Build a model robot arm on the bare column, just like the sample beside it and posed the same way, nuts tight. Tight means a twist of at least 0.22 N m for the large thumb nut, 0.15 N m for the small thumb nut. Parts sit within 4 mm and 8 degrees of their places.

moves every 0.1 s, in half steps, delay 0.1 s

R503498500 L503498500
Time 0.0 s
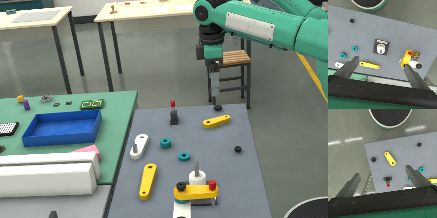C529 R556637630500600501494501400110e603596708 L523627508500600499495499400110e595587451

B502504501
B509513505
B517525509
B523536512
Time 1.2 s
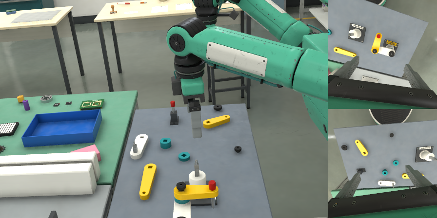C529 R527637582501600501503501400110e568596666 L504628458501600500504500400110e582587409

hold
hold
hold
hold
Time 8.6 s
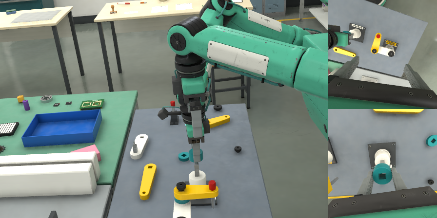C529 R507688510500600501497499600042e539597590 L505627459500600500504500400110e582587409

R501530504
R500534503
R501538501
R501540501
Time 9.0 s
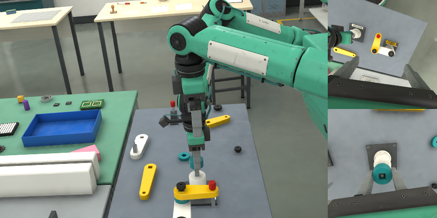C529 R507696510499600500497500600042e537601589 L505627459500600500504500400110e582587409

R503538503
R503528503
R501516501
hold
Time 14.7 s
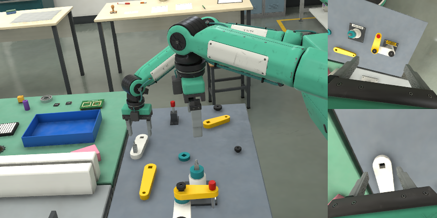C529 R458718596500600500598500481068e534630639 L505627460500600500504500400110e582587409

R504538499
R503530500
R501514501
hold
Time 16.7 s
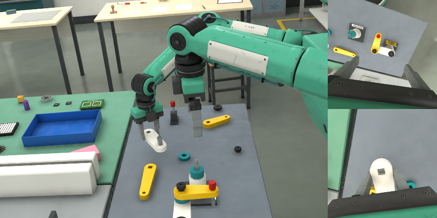C529 R471706574499600500582500557049e535623637 L505627460500600500504500400110e582587409

R552462416500414500500e492486469
R551462417499414499500e492486466
R552462416499414499500e491488462
R552464419500416500500
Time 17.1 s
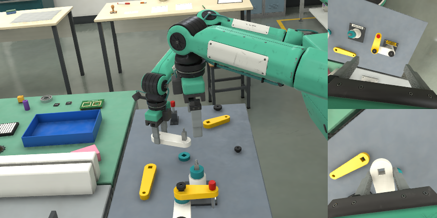C529 R483697553500600500522500598049e533619630 L505627460500600500504500400110e582587409

R554462418500414500500
R554462418500414500500
R552462419499416499500
R551462417499414499500
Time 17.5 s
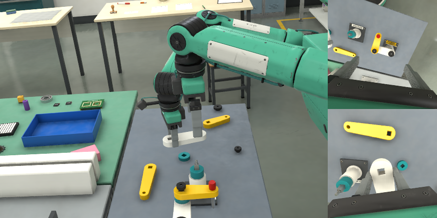C529 R493690536500600500465500594049e532617620 L505627459500600500504500400110e582587409

R550464419500414500500
R551466420500414500500e494494439
R549468425500416500500e497494442
R541486441500418500500e494508450
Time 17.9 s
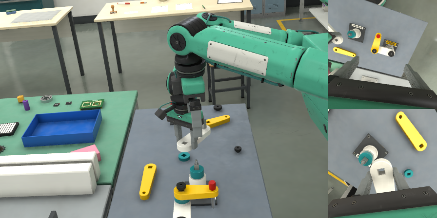C529 R504683518500600500415500552049e530615607 L505628459500600500504500400110e582587409

R528506459500424500500e494518465
R515520480499442499500
R506520494499464499500
R503510503500482500500
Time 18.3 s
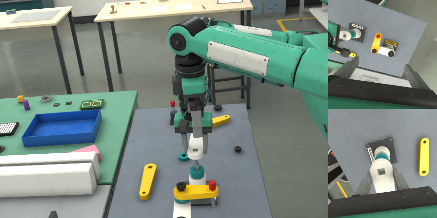C529 R507686512501600500401501510049e529619602 L505628459500600500504500400110e582587409

hold
R503498503
hold
R501498501
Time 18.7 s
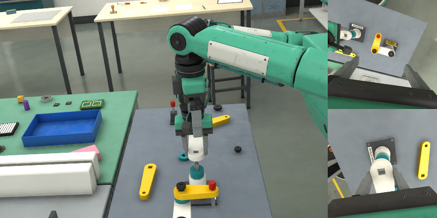C529 R507687513501600501400501508049e529620602 L505627459500600500504500400110e582587409

hold
hold
R501498504
hold
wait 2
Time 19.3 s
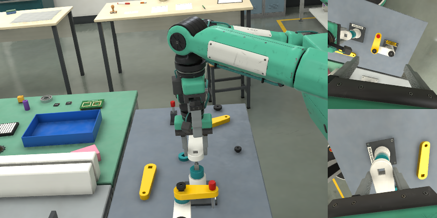C529 R507687513501600500400501508049e529620602 L505628459500600500504500400110e582587409

R503508503
R503522503
R501530501
R501528501
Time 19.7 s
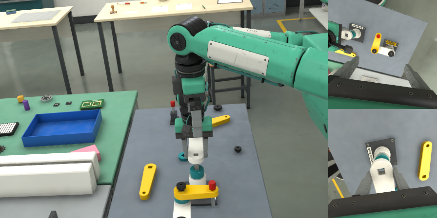C529 R507691513501600501400501508049e528622602 L505627459500600500504500400110e582587409

R503524503
R503522503
R501518504
R500514503
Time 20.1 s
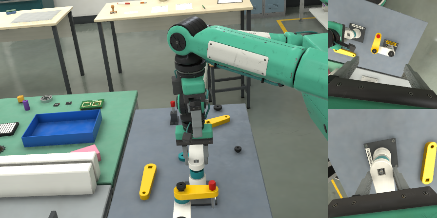C529 R507697513501600500400501508049e528625602 L505628459500600500504500400110e582587409

hold
R503500503
hold
hold
R503498503500500500518
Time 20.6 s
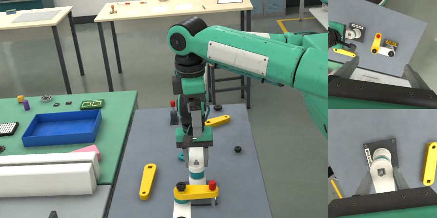C529 R507698513501600500400501508049e528626602 L505628459500600500504500400110e582587409

hold
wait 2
R501498501
hold
hold
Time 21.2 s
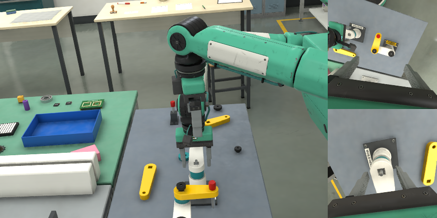C529 R507698513501600501400501508067e528626602 L505628459500600500504500400110e582587409

R501486501
R501468501
R503442503
R504422504
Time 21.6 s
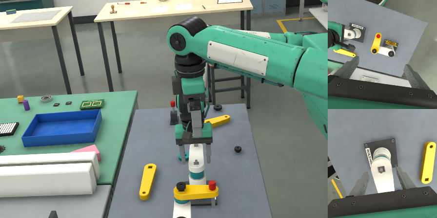C529 R507691513501600500400501508067e528622602 L505628459500600500504500400110e582587409

R504410507
R505406514500498500500
R512428536500494500500
R519458563500490500500
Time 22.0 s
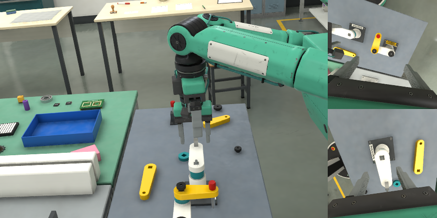C529 R508673516500600501400500506067e531614607 L505628459500600500504500400110e582587409

R524492591500488500500e513492585
R526514611500486500500
R530526618500484500500
R532532619500482500500
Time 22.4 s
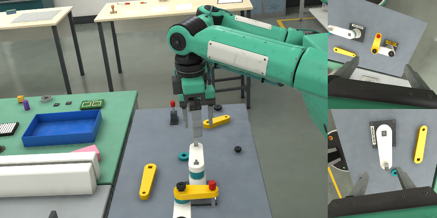C529 R513675539500600500400500495067e535614629 L505627460500600500504500400110e582587409

R530532621501482499500
R532532622501484499500e546524611
R532534622500484500500e556524610
R532532622500482500500
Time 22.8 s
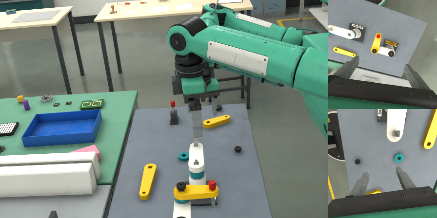C529 R520682565500600500402500482067e545619655 L505628459500600500504500400110e582587409

R532532619501482499500
R532532619501484499500
R532532619500484500500e587534591
R532532619500482500500e596534585
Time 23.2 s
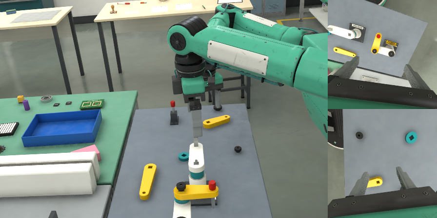C529 R527689591500600499405500469067e563627677 L505627460500600500504500400110e582587409

R532530619503482500500e602536580
R530530618503484500500e606538570
R530532618501484499500e611538560
R530532618500484500500e614538549
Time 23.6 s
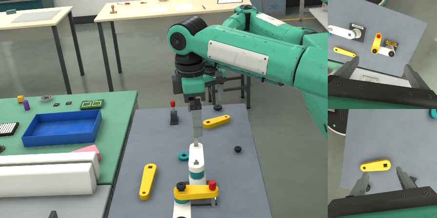C529 R533696618500600500410500457067e588636693 L505627460500600500504500400110e582587409

R530530618501484501500e612538539
R529530614501484501500e608534529
R526538600500482500500
R521548582501482499500
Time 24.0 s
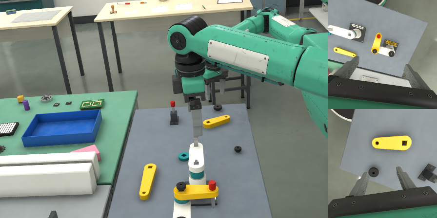C529 R539704642500600499416499445067e612644700 L505627460500600500504500400110e582587409

R515552555503486500500
R507552530501488501500
R504540513501490501500
R503526503
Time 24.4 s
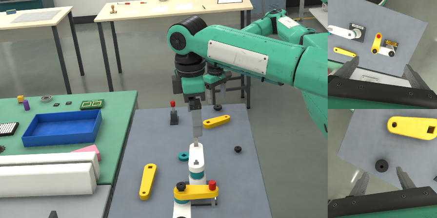C529 R541715651500600500422500437067e619646701 L505627460500600499504499400110e582587409

R503512497500498500500
hold
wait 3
R500498497
R500496494
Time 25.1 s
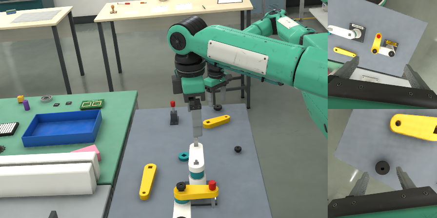C529 R541717651500600500423500437067e618646701 L505627460500600499504499400110e582587409

hold
R501498499
hold
hold
R506512497500500500489
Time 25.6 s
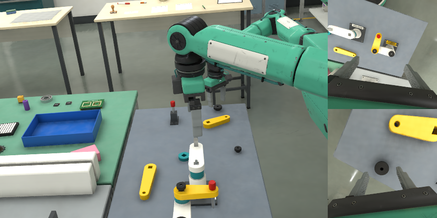C529 R541717650500600500423500437067e618645701 L505627460500600499504499400110e582587409

R507526496
R506530497
R503524500
R501512499501500501500
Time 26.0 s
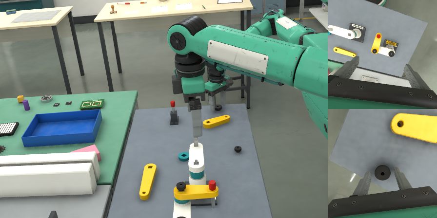C529 R542723650500600500423500437056e617646701 L505627460500600499504499400110e582587409

R501502499
hold
hold
R503498500500500500460
R501498499500500500460
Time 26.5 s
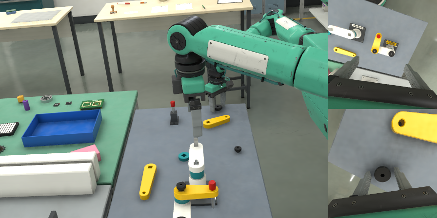C529 R542723650500600500423500436054e617646701 L505627460500600499504499400110e582587409

R501498499500500500460
R501498499500500500490
R501490499500498500490
R501474499500492500490
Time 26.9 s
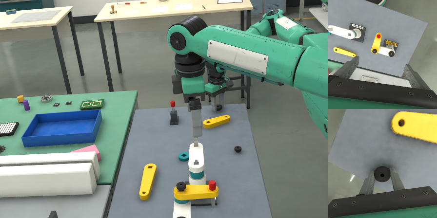C529 R542723650500600500423500436036e617646701 L505627460500600499504499400110e582587409

R500452492500486500500
R496434476500478500500
R491430447500470500500
R482440418500468500500e424478490 Le499500501
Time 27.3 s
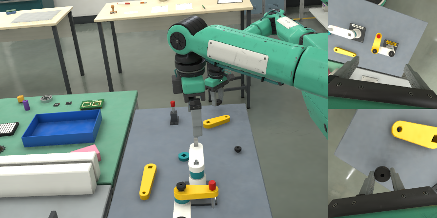C529 R541712646500600500432500427036e614645701 L505627460500600499504499400110e582587409

R474448395500466500500
R472452388500466500500
R475458382500466500500
R475458382500466500500e379462450
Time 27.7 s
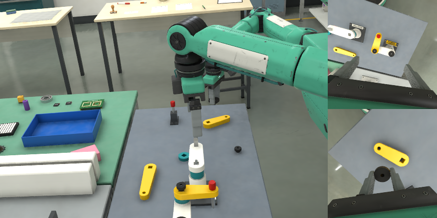C529 R534700620500600500456500410036e590638694 L505628460500600499504499400110e582587409

R472456382500466500500e382456441
R472456382500466500500e388458433
R474456384499466501500e394462419
R474456384499468501500e404464418
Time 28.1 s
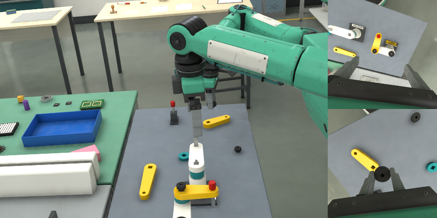C529 R529692598500600501478501402036e565628679 L505627460500600499504499400110e582587409

R474458384500468500500e408464408
R474458384500466500500
R472456385497466500500
R474456386497466500500
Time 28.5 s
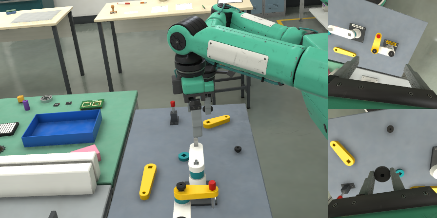C529 R522683572500600501503501400036e547621658 L505627460500600499504499400110e582587409

R474456384499466501500e443472391
R474458384499466501500
R472456385499466501500
R474458386499468501500
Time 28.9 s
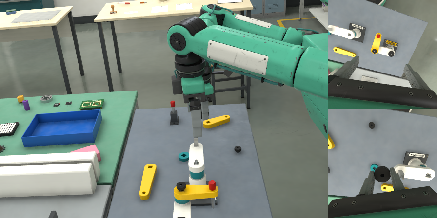C529 R516674546501600500529500404036e535616633 L505627460500600500504500400110e582587409

R474458386499468501500
R472458388500466503500e481484382
R476470398500466503500e488490389
R482490418499466501500e492504411
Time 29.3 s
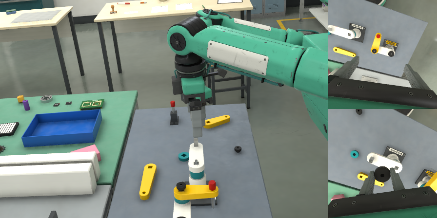C529 R510665521500600501553500415036e531613608 L505627459500600500504500400110e582587409

R487522446499468501500
R492556477499468501500
R496576496499468501500
R500580503499468501500
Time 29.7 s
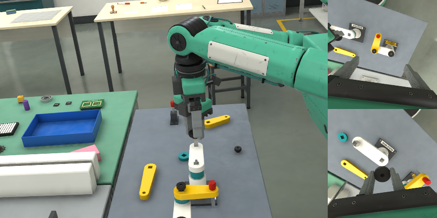C529 R507673510500600500572500431036e529620600 L505627459500600500504500400110e582587409

R501566501500474500500
R503546500500482500500
R501524501500490500500
hold
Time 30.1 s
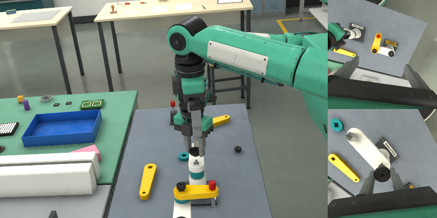C529 R507686510500600500583500445036e527627600 L505628459500600500504500400110e582587409

R501500504
R503498503
hold
hold
hold
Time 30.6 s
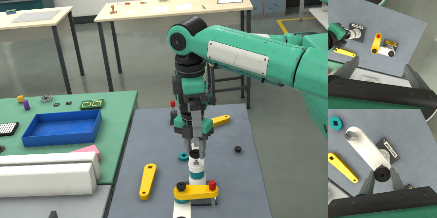C529 R507686510501600500584500445036e527627600 L505627459500600500504500400110e582587409

R503498506
hold
hold
hold
R501504501
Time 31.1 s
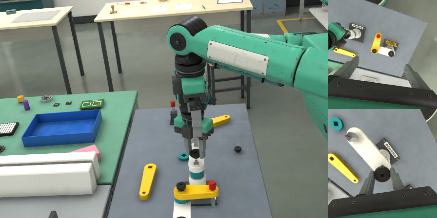C529 R507686510501600500584500445036e527627601 L505627459500600500504500400110e582587409

R501512501
R501516501
R501514501
R501514501
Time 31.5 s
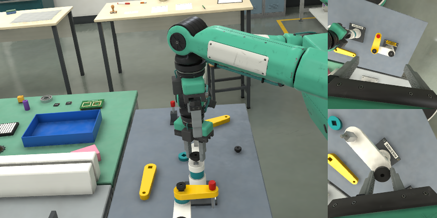C529 R507690510501600500584500445036e527629601 L505628459500600500504500400110e582587409

R503512503
R503508503
hold
hold
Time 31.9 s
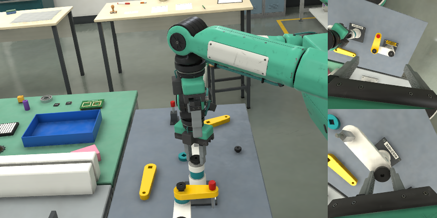C529 R507692510501600500584499445036e527630601 L505628459500600500504500400110e582587409

hold
R501498504501550501500
R503498503501600501500e503484494
R503498503501616501500
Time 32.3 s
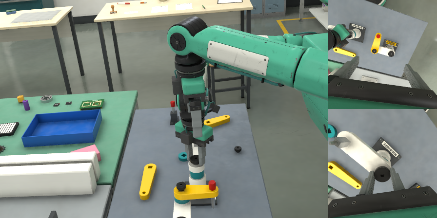C529 R507692510500600500559500419036e527628600 L505628459500600500504500400110e582587409

R503498503503618500500
R503498503503618500500
R503498503503618500500
R503498503503618500500e504480493
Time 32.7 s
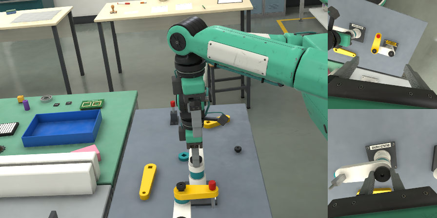C529 R507692510500600500473500404036e528625600 L505627459500600500504500400110e582587409

R503498503503618500500
R503498503501618499500
R503498503501618499500
R503498503501618499500
